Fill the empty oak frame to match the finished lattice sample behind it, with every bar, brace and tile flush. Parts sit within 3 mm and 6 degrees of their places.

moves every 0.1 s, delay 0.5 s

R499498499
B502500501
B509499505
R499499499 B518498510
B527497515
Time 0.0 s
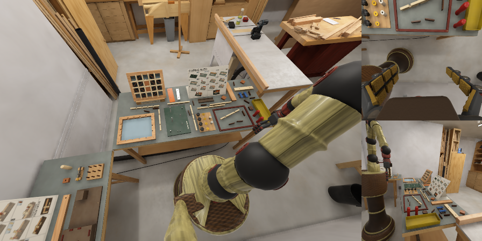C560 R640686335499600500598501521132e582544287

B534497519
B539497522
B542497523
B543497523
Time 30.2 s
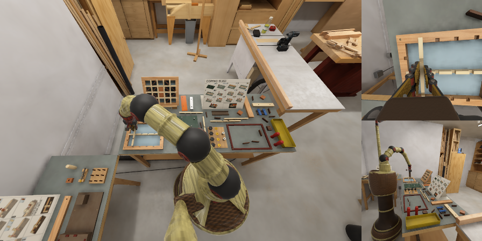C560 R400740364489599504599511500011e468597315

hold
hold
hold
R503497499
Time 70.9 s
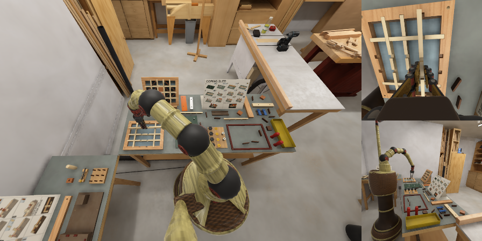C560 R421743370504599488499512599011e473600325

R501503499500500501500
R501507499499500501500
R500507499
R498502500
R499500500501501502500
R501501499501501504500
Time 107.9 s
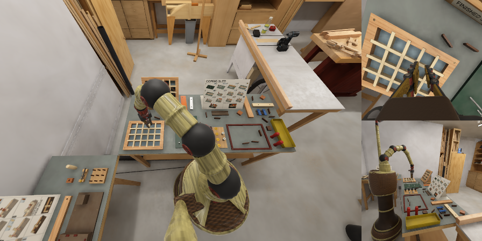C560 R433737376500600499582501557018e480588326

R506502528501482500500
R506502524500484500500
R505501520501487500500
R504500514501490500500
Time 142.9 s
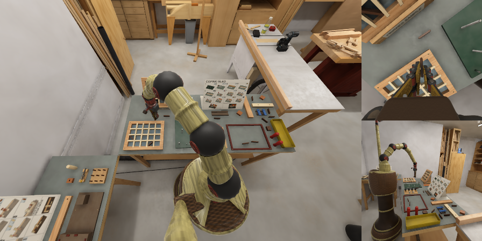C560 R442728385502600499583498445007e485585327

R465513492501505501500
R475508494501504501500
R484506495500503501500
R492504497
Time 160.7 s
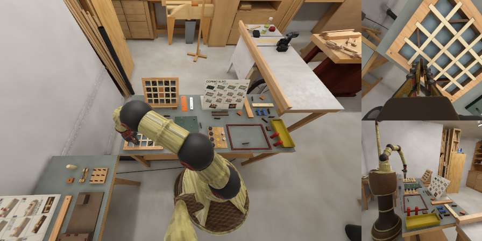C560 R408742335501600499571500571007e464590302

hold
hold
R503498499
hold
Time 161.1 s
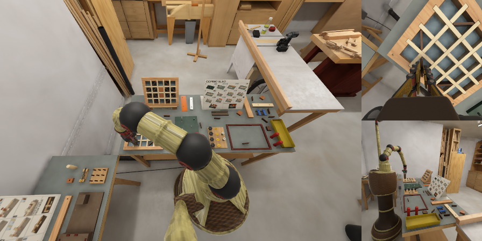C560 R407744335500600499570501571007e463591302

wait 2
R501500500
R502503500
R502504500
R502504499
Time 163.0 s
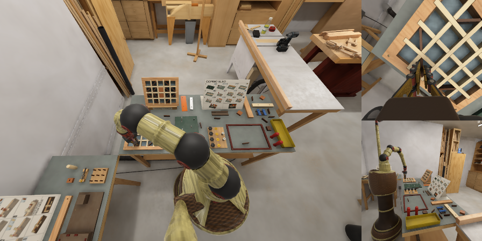C560 R407750335500600499570501571007e462595303

hold
hold
R501498499
hold
hold
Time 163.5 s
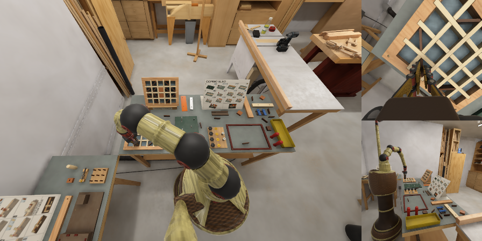C560 R407750335500600499570501571012e462596303

R503491503501499500500
R507484508501497500503
R515479519500494501500
R525481529500492500500
R531482539500489500500
R533484544500487500500
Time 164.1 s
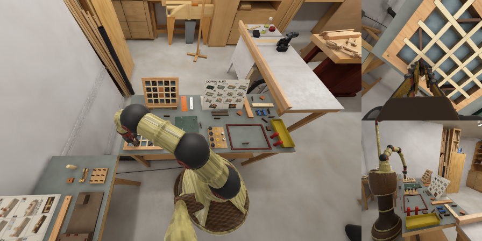C560 R408748336501600500569500572014e462595303

R535485546500486500500
R535486546501486499500
R536487545501486499500
R535487546501486499500
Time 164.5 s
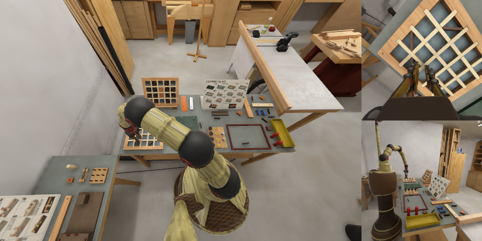C560 R417741348500600499559501580017e469589309

R536487547501487500500
R536488547501487500500
R536492546501486499500
R535496546501486499500
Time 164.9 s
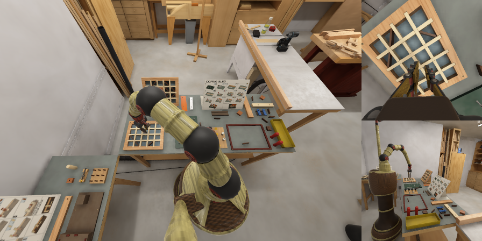C560 R429737364500600499545501589017e478586318

R534505545501487499500
R532511543501488500500
R528513536500489500500
R523510529501491500500
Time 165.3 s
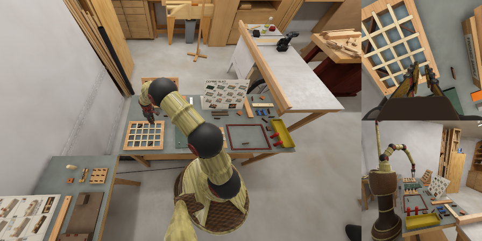C560 R443733383500600500527501596017e487586327

R517507520501493500500
R513505513501495500500
R507503506
R503503502
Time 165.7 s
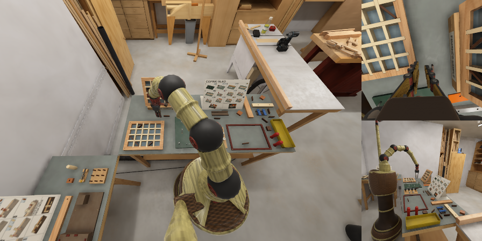C560 R455737400500600499510501600017e494593336

hold
R501500499
hold
hold
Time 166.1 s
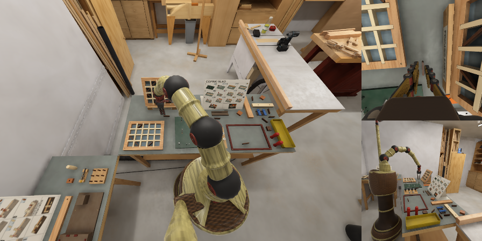C560 R460740407500600499502501600017e497597340

hold
R510506499
R517513499
R519519498
R512517499
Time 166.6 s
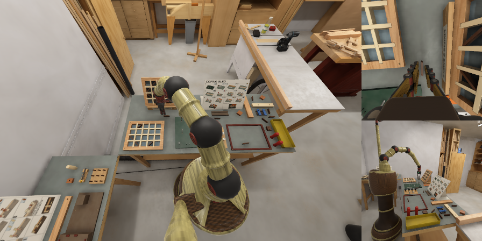C560 R460741407500600500502500600017e497597340

R507516498
R503514499
R501511499
R501507499
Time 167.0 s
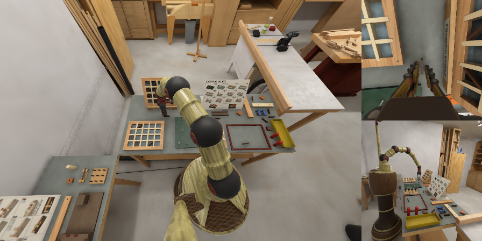C560 R465746407500600500502500600017e499600342

hold
R502499499
hold
hold
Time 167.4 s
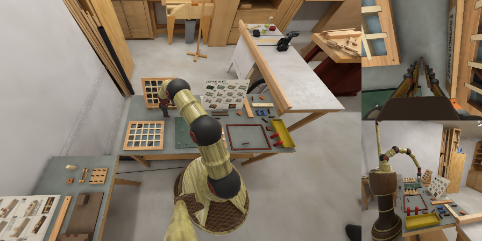C560 R466753407500600500502500600017e499604344

hold
R501498499500501500483
hold
hold
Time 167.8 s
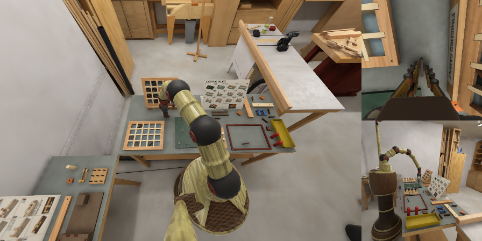C560 R466753407500600500502500600017e498605344

hold
hold
hold
hold
hold
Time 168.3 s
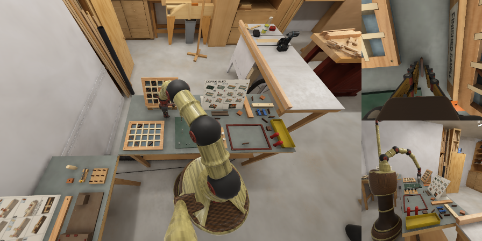C560 R466753407500600500503500600015e498605344

R501493499
R501485499
R500473498501499500500
R498462496500498500500
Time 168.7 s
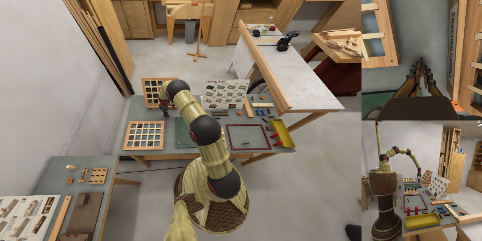C560 R466753407500600500503500600007e498605344

R490458487500496500500
R479463476499492500500
R469471466499488499500
R463478462499486499500
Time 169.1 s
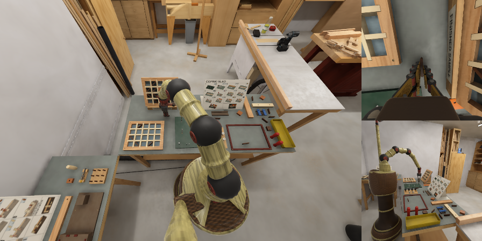C560 R466749406500600500503500600007e499601342

R460484462499485500500
R459491463499485500500
R457498465499485501500
R456504467499485501500
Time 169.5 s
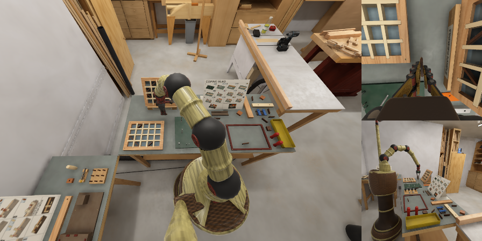C560 R458734399500600500493500600007e495589335

R454508469499484501500
R452509472500484501500
R451510473500485500500
R451509476500485501500
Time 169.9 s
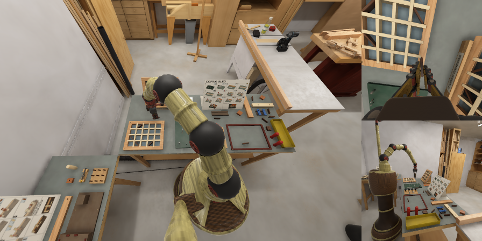C560 R442731385501600500472500596007e487585327

R451509478499485501500
R452510481499486501500
R455510484500487501500
R462509487500489501500
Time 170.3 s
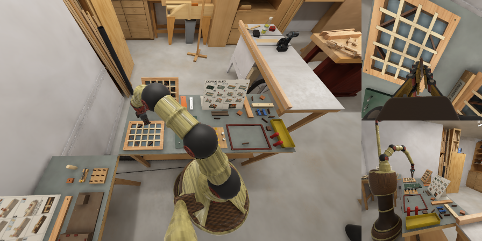C560 R422735373501600499452501588007e476591321

R471506491500492501500
R480504494500494501500
R488502496
R496503498
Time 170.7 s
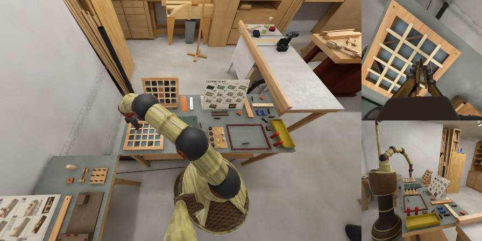C560 R403740366502600499436502576007e465601317

R500502500
hold
hold
hold
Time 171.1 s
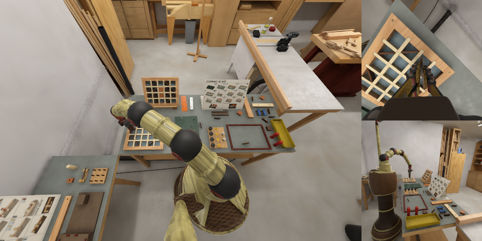C560 R393743363501600498429502570007e461608315

R501500499
R501503499
R501505499
R501504499
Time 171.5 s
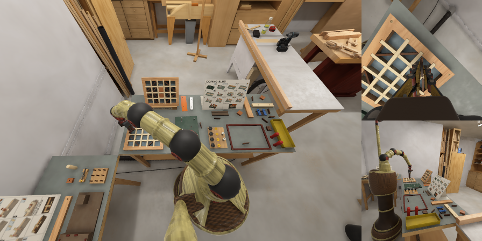C560 R393744364501600499429502570007e460609315

R502505499
R502506499
R502507499
R501506499
hold
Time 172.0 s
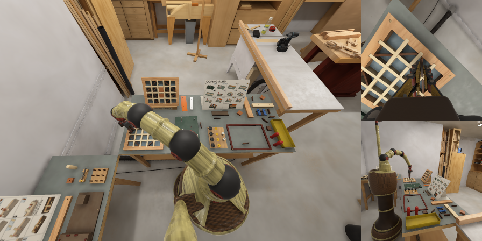C560 R393746364501600499429502570007e460611315

hold
hold
hold
hold
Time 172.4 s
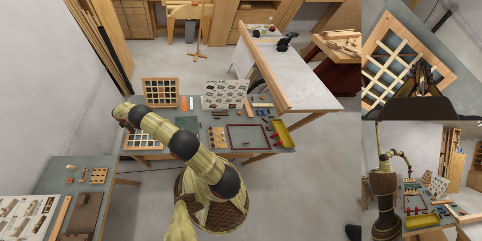C560 R393749364501600498429502570007e459614316

R501498499500500500510
R501498499500500500507
hold
hold
hold
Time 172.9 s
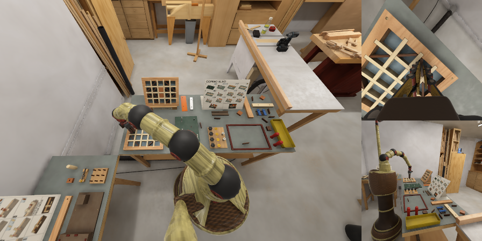C560 R393750364501600499429502570007e459614316

hold
hold
hold
hold
hold
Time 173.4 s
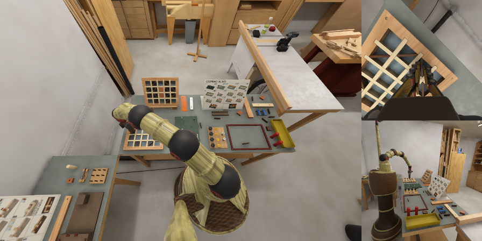C560 R393750364501600498429502570014e459614316

R506491500
R512484502500501501540
R525479505500504501500
R540481507500507500500
R551482510500509500500
R555482512500510500500
R557483512500510499500
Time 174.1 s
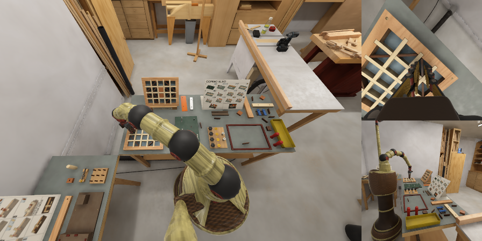C560 R395747364501600499429501570014e461610316

R558483512500510499500
R558483512500510499500
R558483513500510499500
R558483513500510499500
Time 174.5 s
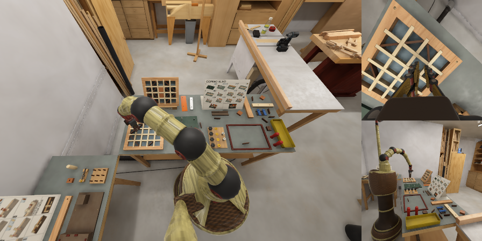C560 R409741367500600499436501577018e470597319

R559483512499510499500
R558483512500510499500
R559486512500510499500
R559490512500510499500
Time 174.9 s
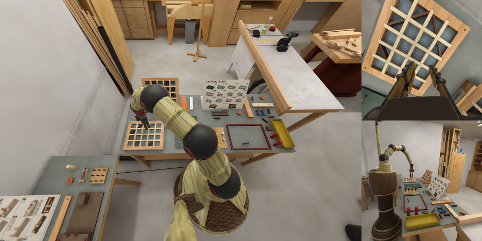C560 R432735372499600499448501585051e483586322

R560494513500511499500
R560497513500511499500
R560498513500510499500
R560498513500510499500
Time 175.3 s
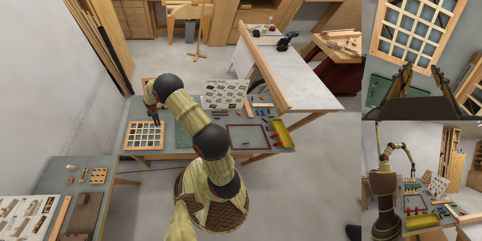C560 R454729377499600499460501592054e496577324

R560498513500511499500
R560499513500511499500
R560499512500510499500
R560499512501510499500
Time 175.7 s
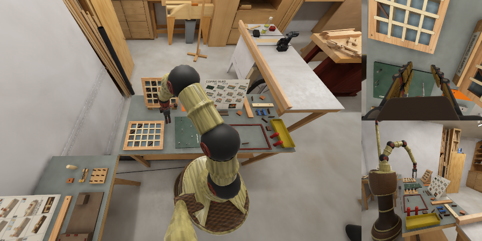C560 R478728382499600499475501597054e509573327

R560498513501511499500
R560498513501511499500
R560498514500510499500
R560499513500510499500
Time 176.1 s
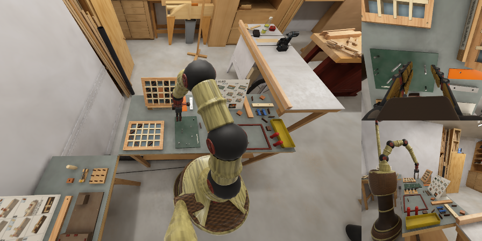C560 R501727388499600499489501599054e522572331

R560498514500511499500
R560499513501511499500
R560498513501510499500
R560499512500510499500
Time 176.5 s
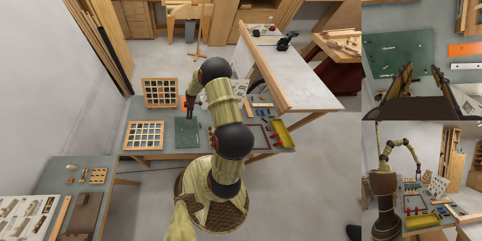C560 R525727392499600499504501600054e535572333

R559498513500511499500
R559499513500511499500
R559498513501510499500
R559498513501510499500
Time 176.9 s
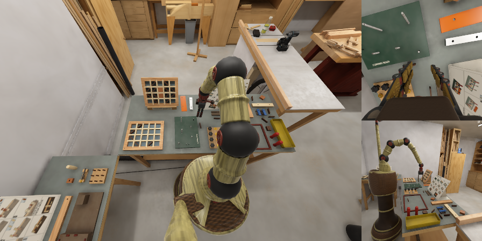C560 R548728398499600499518501598054e548574335

R559498513501511499500
R558499512500511499500
R558498512500510499500
R558498512500510499500
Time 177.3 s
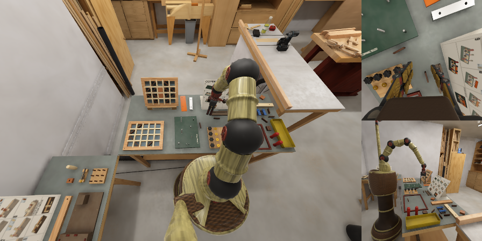C560 R572728403499600499533501595054e561578337

R558500512501511499500
R557506512501511499500
R556511512501510499500
R553516511500509499500
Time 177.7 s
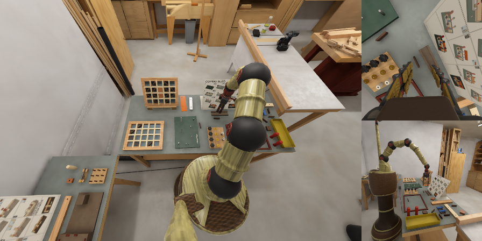C560 R598728409499600499548501588054e573584339

R550517510501509498500
R543516509501508498500
R536512507501507499500
R525508505501505499500
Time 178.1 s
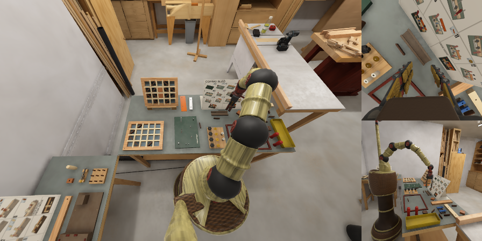C560 R619730413499600500559501581054e586594341

R517505502501503499500
R507503501
R502502500
R499501499
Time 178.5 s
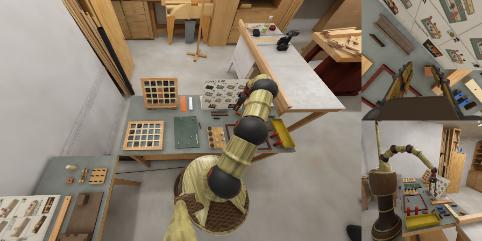C560 R638737417499600499568501574054e595608343

hold
hold
hold
R499498499500501500500
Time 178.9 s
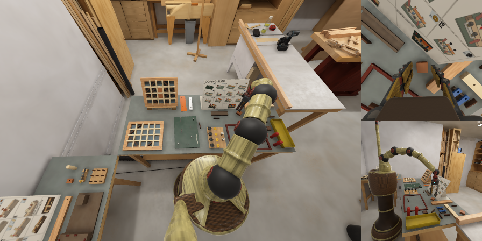C560 R644740419500600500571500571054e597613343

R500500498
R504506493
R509513488
R510517487
R508517490
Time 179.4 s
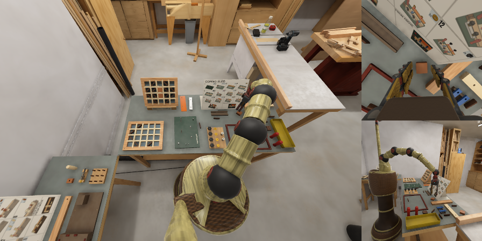C560 R644740419500600500570500571054e597613343

R503516495
R500514498
R499510499
R499507498
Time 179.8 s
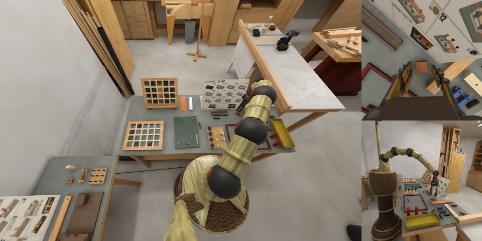C560 R647744416500600500571500570054e600616343

hold
hold
hold
hold
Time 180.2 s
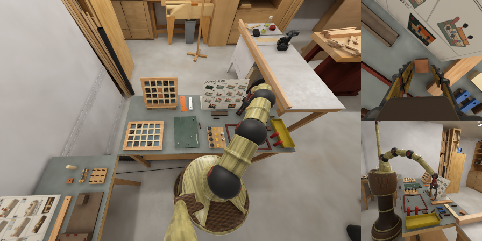C560 R648751415500600500571500570054e601621343

hold
R499498499
R498498499
R497498499
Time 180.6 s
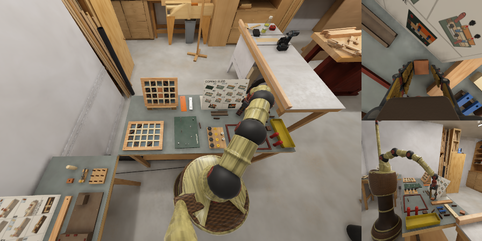C560 R648753415500600500571500570054e601622343

R497498498
hold
hold
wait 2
R500498500500500500460
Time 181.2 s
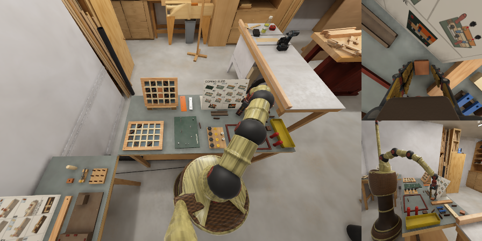C560 R648753415500600500571500570054e601622343

R500498500500500500460
R499498499500500500460
hold
R499497498
R499497499500500500460
R499497499500500500460
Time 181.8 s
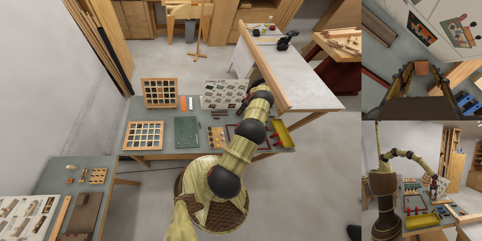C560 R648753415500600500571500570054e601622343

R499498498500500500490
R499497498501500500490
R499489498501500500490
R498477498
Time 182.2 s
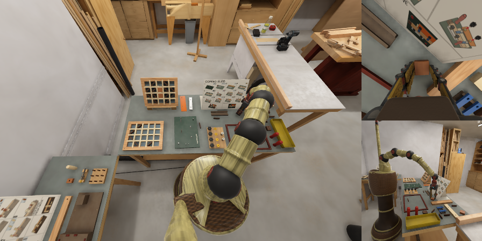C560 R648753415500600500571500570045e601622343

R495463497500499499500
R488457495
R473458493499497500500
R459463490499496501500
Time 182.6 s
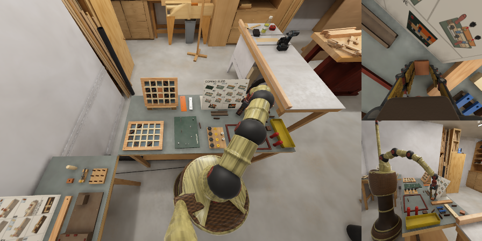C560 R648753415499600500571500570044e601621343

R449469488499495501500
R445473486499495501500
R443478486499494501500
R443482486499494501500
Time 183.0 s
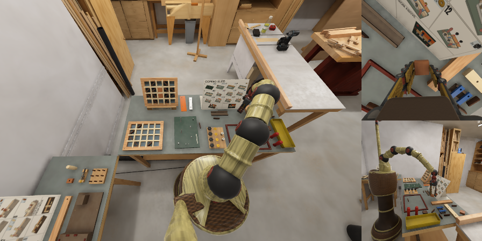C560 R641736413500600501569499572044e596606341

R442488485499494501500
R441494485499494501500
R439498485500494501500
R439498485500494501500
